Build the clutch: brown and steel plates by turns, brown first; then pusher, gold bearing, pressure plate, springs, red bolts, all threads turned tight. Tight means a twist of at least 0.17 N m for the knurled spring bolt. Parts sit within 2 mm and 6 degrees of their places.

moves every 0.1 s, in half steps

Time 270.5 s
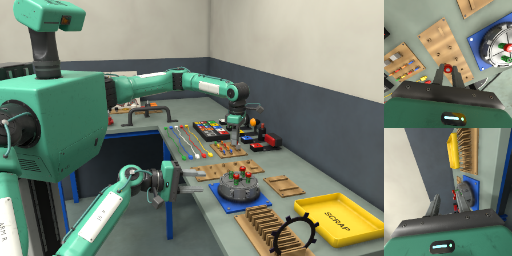C519 R511608448595517527484599496040e417630356 L548611533500600500469500405021e487555603

L478496406500402500500e542500451
L479498408500400500500e543498447
Re500498500 L479498408498400501500e541498445
L479500408498402501500e538496444
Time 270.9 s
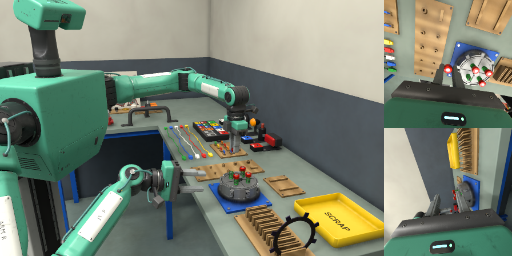C519 R511608448595517527484599496040e417629356 L544611512500600500542500409021e495554592

L479500408500402500500
L481496408500400500500
L480500414500404500500
L484514442499422498500
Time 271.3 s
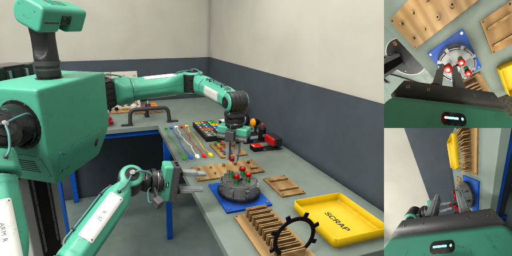C519 R511608448595517527484599496040e417630356 L539611492500600500592501462021e503554578

L492528471499444498500
L495522491498468501500e505504488
Le501500498
hold
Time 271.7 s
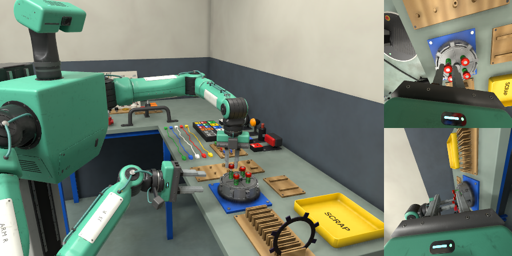C519 R511608448595517527484599496040e417630356 L538616489500600500599500488021e504556575

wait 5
L498498501
hold
hold
L498500501
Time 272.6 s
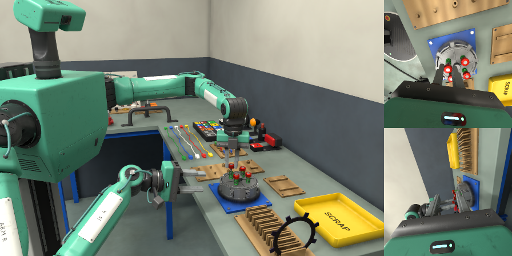C519 R511608448595517527484599496040e417630356 L538616489500600500599500488021e504556575

L498504501
L498508501
L498508501
L498508501
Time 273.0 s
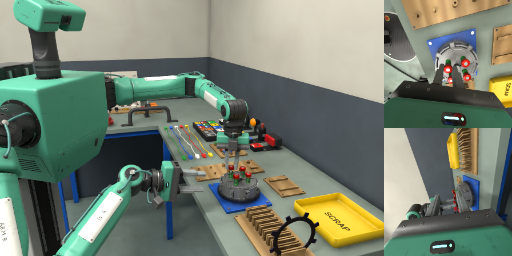C519 R511608448595517527484599496040e417630356 L539617489500600500599500488021e504557576

L498508501
L496508501
L496508499
L498504499
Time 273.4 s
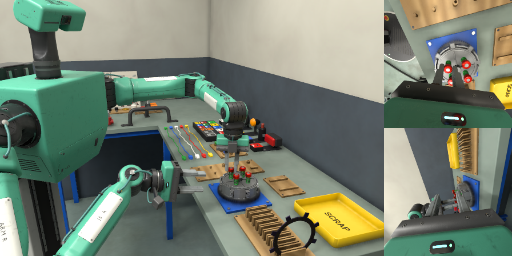C519 R511608448595517527484599496040e417630356 L539619489500600500599500488021e504558576

L498498501
hold
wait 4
L498498499500524500500
L498498499499550498500
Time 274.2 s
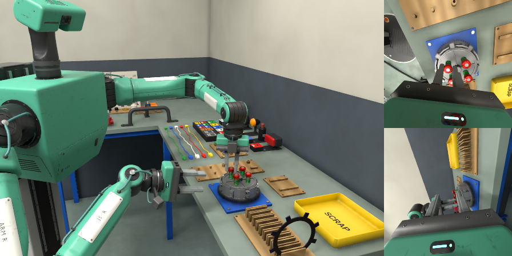C519 R511608448595517527484599496040e417630356 L538619489500600500598500480021e504558576

L498498499499576498500
L498498501500598500500e501500498
L498498501500606500500
L498498501499608498500
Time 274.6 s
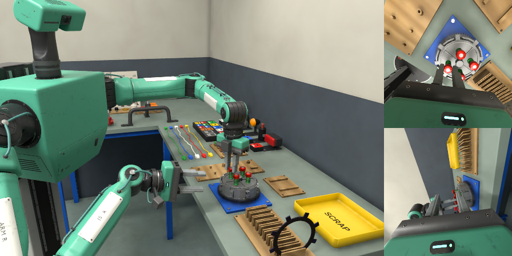C519 R511608448595517527484599496040e417630356 L538619489500600500563500423021e504558576

L498498499499608498500e503498495
L498498499500608500500
L498498499498610501500
L498498499498608499500e501500498
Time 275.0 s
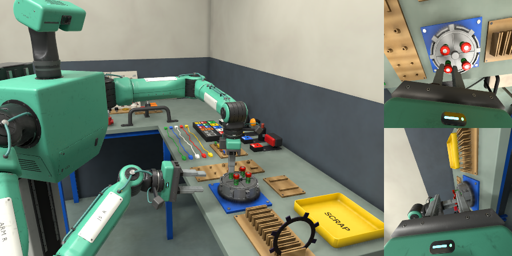C519 R511608448595517527484599496040e417630356 L538619489500600500485500401021e504558576

L498498499499608498500
L498498499500608500500
L498498499500608500500e503500495
L498498499499610498500
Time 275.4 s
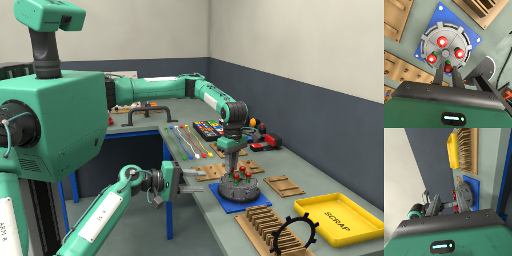C519 R511608448595517527484599496040e417630356 L538619489500600500418500443021e504558576

L498498499498610501500
L498498499500608500500e503500495
L498498499499608498500
L498498499498610499500
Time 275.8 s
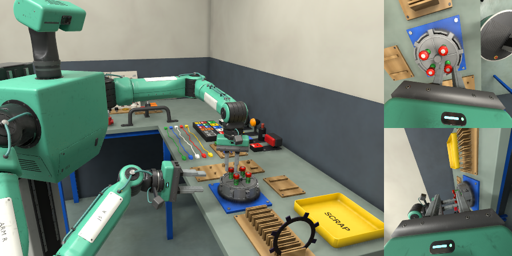C519 R511608448595517527484599496040e417630356 L539619489500600500403500523021e504558576

L498498499498610501500e503498497
L498498499500608500500
L498498499499608498500
L498498499499608498500e501502498
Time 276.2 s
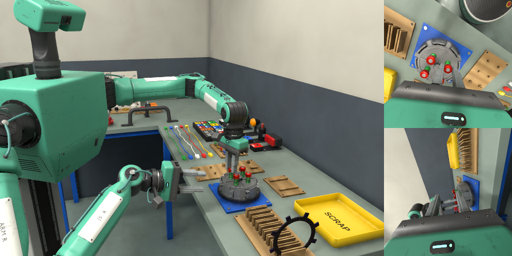C519 R511608448595517527484599496040e417630356 L539619489500600500452500588021e504558576

L498500499499608498500
L498500499498610499500
L498500499498610501500e503498497
L498500499500604500500
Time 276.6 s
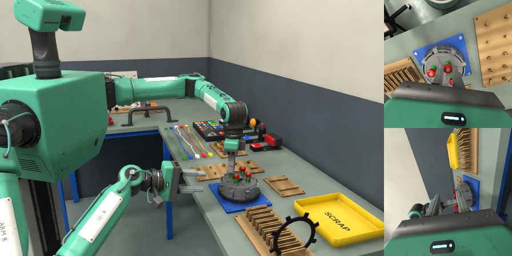C519 R511608448595517527484599496040e417630356 L539619489500600500532500595021e504558575

L498500499500586500500
L498500499500560500500
L498500499500532500500
L498500499500510500500
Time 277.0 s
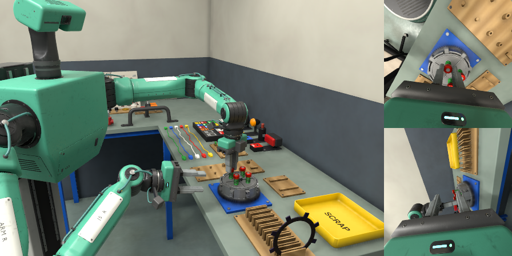C519 R511608448595517527484599496040e417630356 L539619489500600500572500569021e504558575

hold
hold
L498500499500478500510
L498500499500450500500e502496499
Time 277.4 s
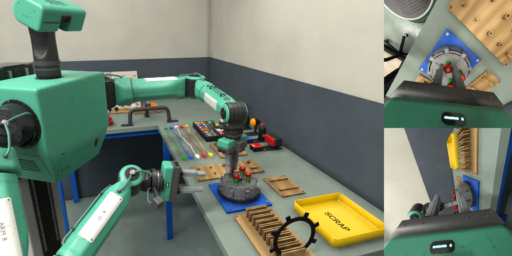C519 R511608448595517527484599496040e417630356 L538620489500600500568500573031e504558575

L498498501500422500500
L498496501500402500500
L496498501500392500500
L498498501500392500500e502496499
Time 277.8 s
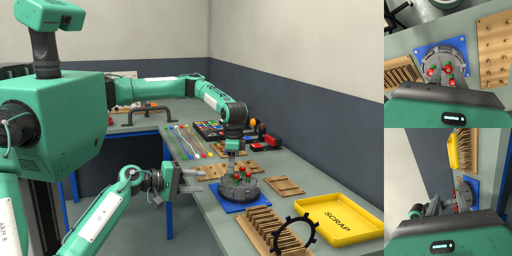C519 R511608448595517527484599496040e417630356 L538620489500600500505500600031e504559576

L498498501500392500500
L498496501502390499500
L498498501502392499500
L498498499500390500500e503500495
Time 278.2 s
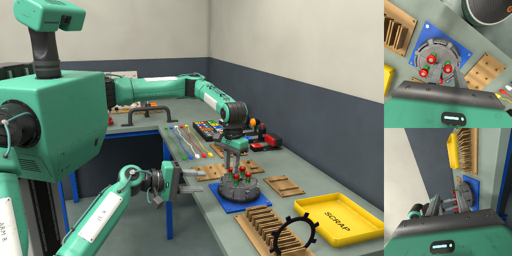C519 R511608448595517527484599496040e417630356 L538619489500600500430500571031e504558576

L498498499500392500500
L498498501500392500500
L498498501500390500500e501500498
L498498501500390500500
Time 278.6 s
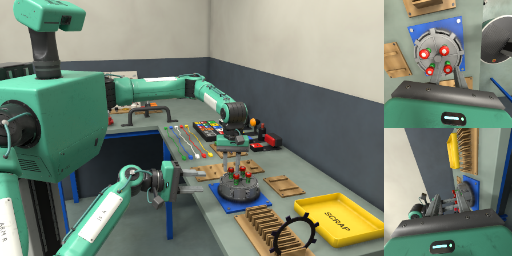C519 R511608448595517527484599496040e417630356 L538620489500600500400500496031e504558576

L498498499501392502500
L498500499501392502500e503500495
L498498499500390500500
L498496501500390500500
